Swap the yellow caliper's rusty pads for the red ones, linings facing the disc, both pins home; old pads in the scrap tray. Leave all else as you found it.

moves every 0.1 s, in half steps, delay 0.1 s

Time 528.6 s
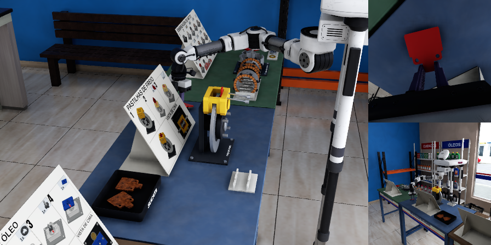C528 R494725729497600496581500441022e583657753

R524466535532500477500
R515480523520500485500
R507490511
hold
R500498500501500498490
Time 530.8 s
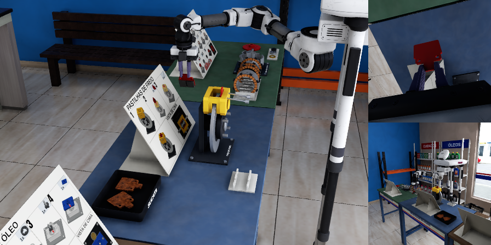C528 R502684717500600500599500483022e585633752

R527424419473434499500
R527428416474432494500
R529434413474432491500e467478474
R530438409476432488500e458472463
R533442406477434487500e457460455
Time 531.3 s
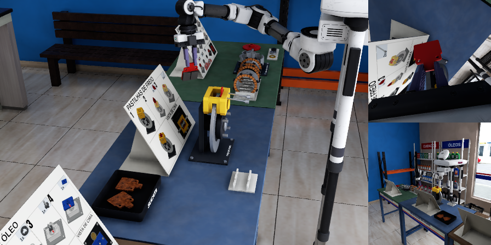C528 R510665696510597479591499541022e581632749

R533448403481436485500e448470447
R534452401484440485500e440484441
R533458398487446484500e435496437
R533466398490452484500e446482433
R533472398491458485500e454470429
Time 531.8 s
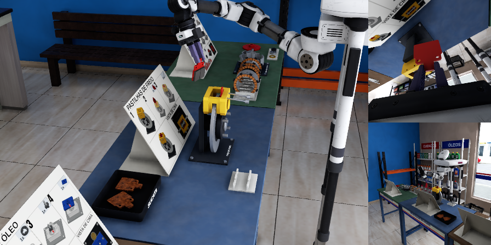C528 R518652670535591477556500583022e567626735

R536480398494464488500e457476429
R535488400496470489500
R529500413498476490500
R521510432496484492500
R512510463498492496500
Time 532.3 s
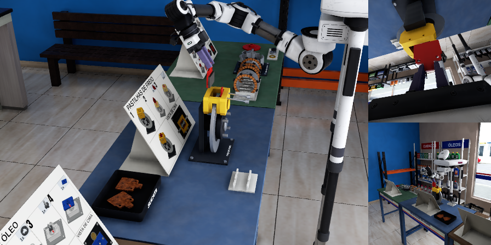C528 R527648645551585486527499596022e555622718

hold
hold
hold
R503506500
R503516500
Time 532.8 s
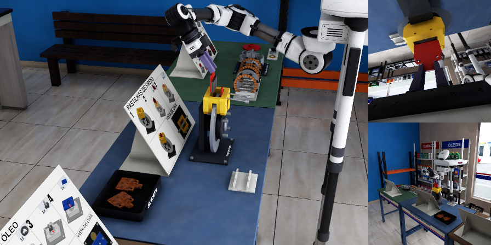C528 R528650640553584487524500597022e553623715

R502522501
R499520502
R496520502
R493520502
R494520501
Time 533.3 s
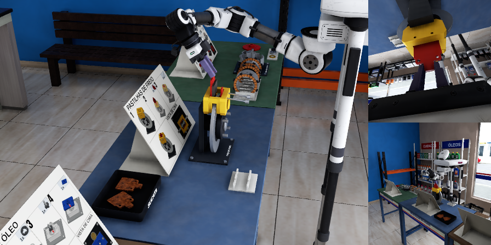C528 R528655640553584487524500597022e553626716

R498520499
R500514500
hold
hold
hold
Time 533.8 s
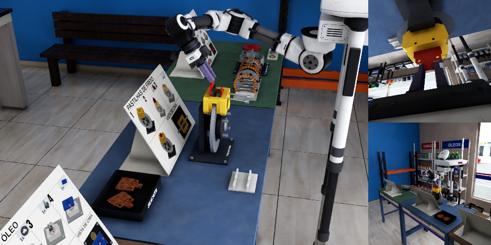C528 R527659640553584487524500597022e552628717

R500520500
R501538498
R501544498
R503534500
R502522501
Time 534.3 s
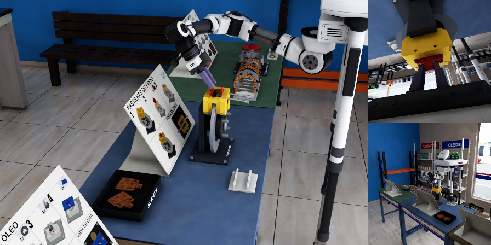C528 R528666640553584487524500597022e552631718

R500514500500500500516
R500506500
hold
hold
hold
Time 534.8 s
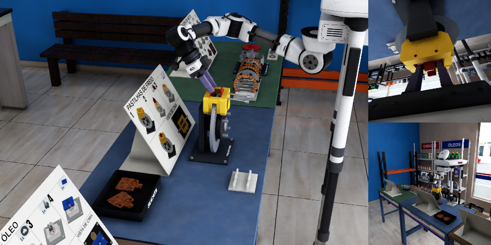C528 R528669640553584487524500597038e552632718

hold
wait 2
R530480498501500514500
R562464496506500528500
R583464496510500544500
R586482495512500551500e554434538
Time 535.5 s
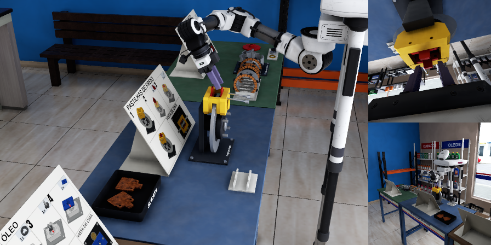C528 R536664640542590490524500597038e556627722

R585502494513500557500e542462531
R583516496511500556500e524488522
R579532495511500547500e507500508
R571546495509502536490e493504497
R544550497505500519500e488512493
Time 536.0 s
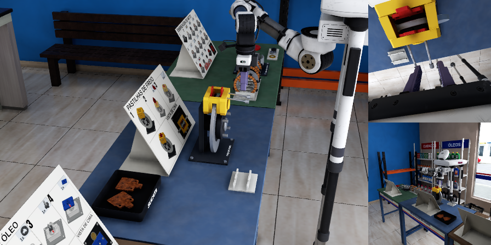C528 R557668638497600501524500597038e564618728

R517544498501500506484e490516497
R501532498500500500500e493512499
R500520500500500500462e496510499
R500510500
hold
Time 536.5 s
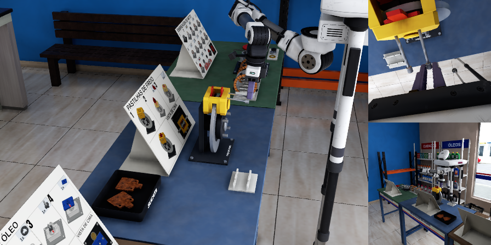C528 R561676638491600502524500597012e562621727

hold
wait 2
R500492500497500487500
R497486500495500481500
R489488501497500485500
R479496506
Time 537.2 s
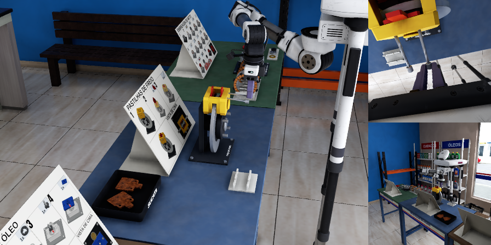C528 R561675638498600500524500597012e562623728

R467500509
R458500510
R454500509
R457502509
R461502510
